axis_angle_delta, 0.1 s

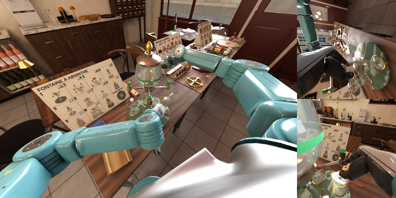R 593 -266 199, -19 55 -81, 94 35 2, 12, tips 15 28 124, 15 66 126, 6 44 74. L 387 -160 176, 62 16 -77, -30 95 -4, 13, tips 15 -27 125, 15 -66 126, 7 -44 70. Base. Camera 149 -36 573, 60 -30 -74, -45 -89 0

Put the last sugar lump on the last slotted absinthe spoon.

right position: 0.0 0.0 0.0; gripper: 1.2; thumb: 0.0 0.0 0.0; index: 0.0 0.0 0.0; middle: 0.0 0.0 0.0
left position: -0.6 4.9 0.6; rotation: -0.29 0.44 -0.85 7.6; gripper: 1.3; thumb: 0.0 0.0 0.0; index: 0.0 0.0 -0.1; middle: -0.1 -0.1 0.2
base: 0.0 0.0 0.0
